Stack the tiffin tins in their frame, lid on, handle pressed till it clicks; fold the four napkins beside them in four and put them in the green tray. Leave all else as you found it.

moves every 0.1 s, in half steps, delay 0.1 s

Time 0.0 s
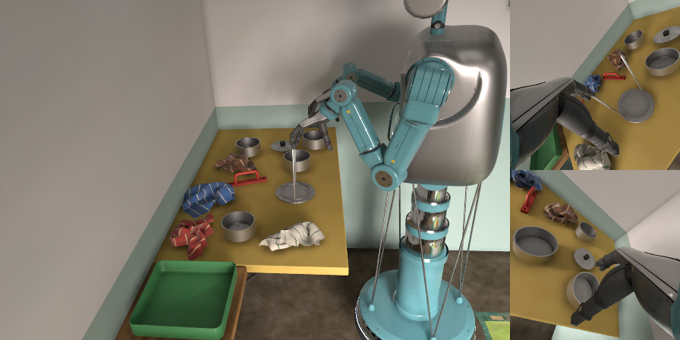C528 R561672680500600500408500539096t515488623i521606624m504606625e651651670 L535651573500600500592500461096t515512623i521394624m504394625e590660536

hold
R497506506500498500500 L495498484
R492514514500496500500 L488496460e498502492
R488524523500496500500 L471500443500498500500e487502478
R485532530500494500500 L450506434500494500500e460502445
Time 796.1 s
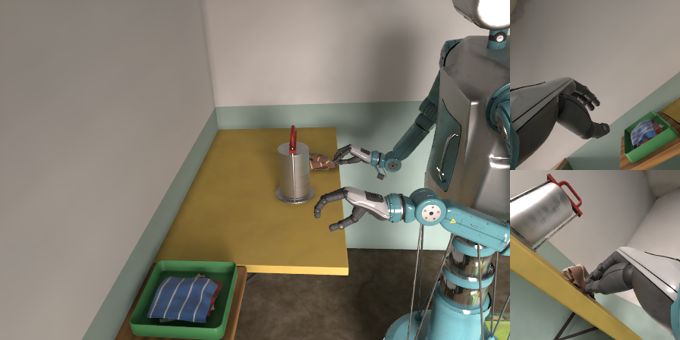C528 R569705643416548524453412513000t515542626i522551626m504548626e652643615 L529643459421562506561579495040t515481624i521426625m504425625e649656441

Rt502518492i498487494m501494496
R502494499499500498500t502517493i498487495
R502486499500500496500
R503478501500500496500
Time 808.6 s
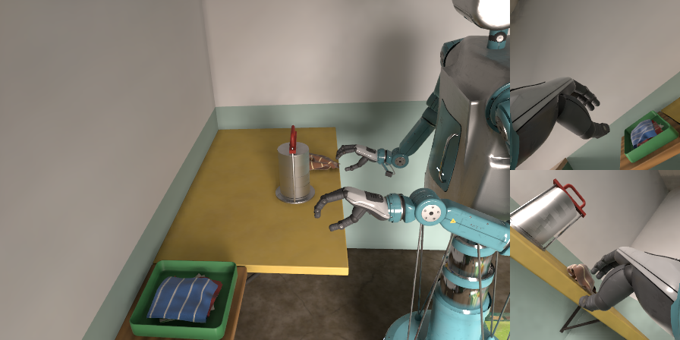C528 R575706640420556520445417513051t515513625i522580625m504580625e660639618 L529643459421562506561579495040t515481624i521426625m504425625e649656441

hold
Rt501501500i500499500
R498502501
R495504503t500502500i500498500m500499500
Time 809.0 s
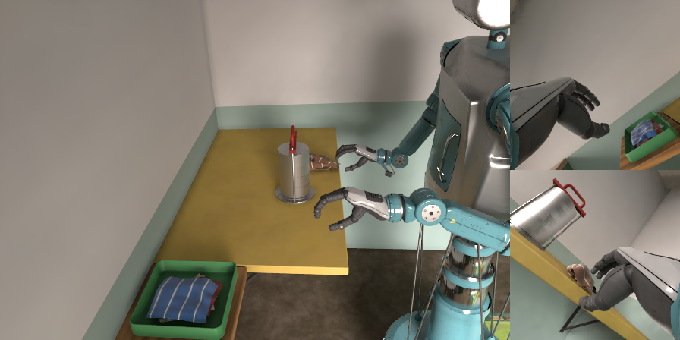C528 R575706641420556520446417513051t515513625i522580625m504580625e660639618 L529643459421562506561579495040t515481624i521426625m504425625e649656441

R493508504t500501500
R490512503t500502500m500498500
R492514502t500503500i500498500
R497514502t500501500i500499500
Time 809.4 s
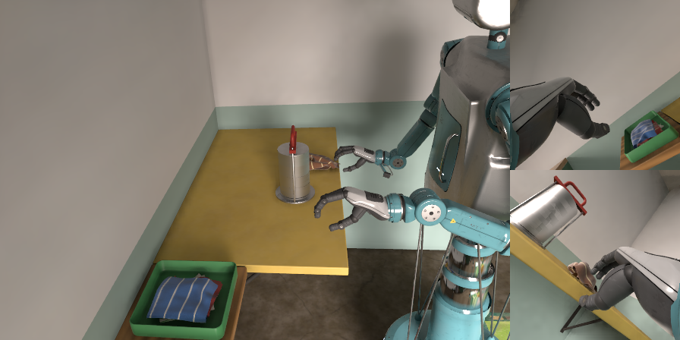C528 R573708641419556520446417513048t515515625i521579625m504579625e657640617 L529643459421562506561579495040t515481624i521426625m504425625e649656441

R500512500t500502500i500498500m500499500
R500512500t500507499i499495499m500497499
R500514500t500501500i500499500m500499500
R500512500t500505500i500497500m500498500
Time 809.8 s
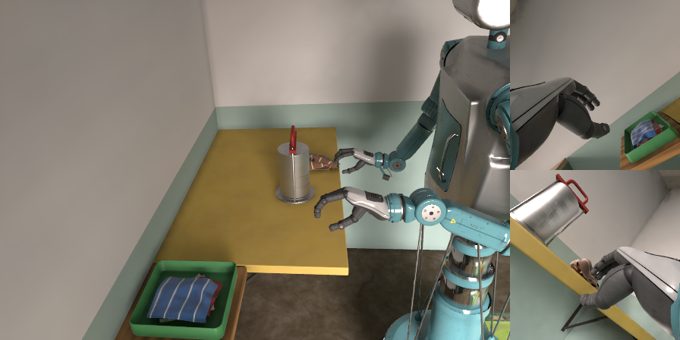C528 R573711642419556520446417513041t515519624i521575625m504577625e654643615 L529643459421562506561579495040t515481624i521426625m504425625e649656441

R501512502t500499500i500500501
R500510500t500502500i500499500m500499500
R502508499t500507499i500495500m500497500
R504506500t500502500i500497500m500496500
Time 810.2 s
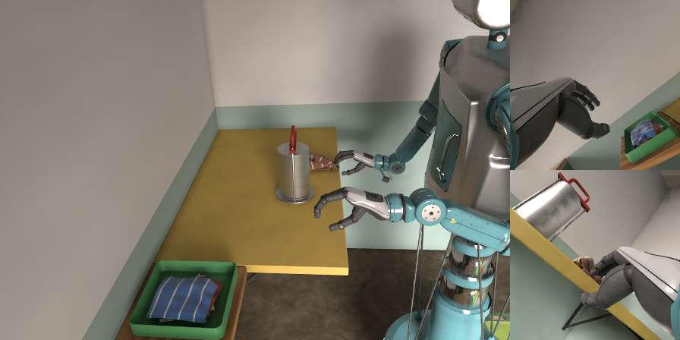C528 R573713641419556520446417513039t515520624i521574626m504576625e652645613 L529643459421562506561579495040t515481624i521426625m504425625e649656441

R505504501t500502500i500497500m500499500
R507502500t500499500m500499500
R509502499
R511500498t500504499i500494499m500498499
